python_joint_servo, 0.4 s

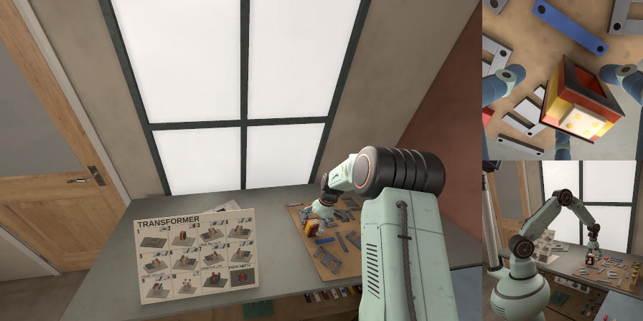R joints 24 41 94 3 42 -121, 492 -224 65, -1 1 -100, -9 100 1, 84, tips 0 -50 147, 43 25 146, -43 25 146. Torso joints 321. Base. Camera 57 198 734, 84 -11 -53, -13 -99 0
arm.servo_j([0.426, 0.714, 1.635, 0.046, 0.738, -2.120])
arm.gripper.move(0.084)
arm.move_thumb(0.000, -0.050, 0.147)
arm.move_index(0.043, 0.025, 0.146)
arm.move_middle(-0.043, 0.025, 0.146)
torso.move(0.321)
base.move(0.000, 0.000, 0.000)

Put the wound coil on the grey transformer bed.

arm.servo_j([0.425, 0.714, 1.635, 0.045, 0.736, -2.120])
arm.gripper.move(0.059)
arm.move_thumb(0.000, -0.037, 0.147)
arm.move_index(0.033, 0.019, 0.146)
arm.move_middle(-0.033, 0.019, 0.146)
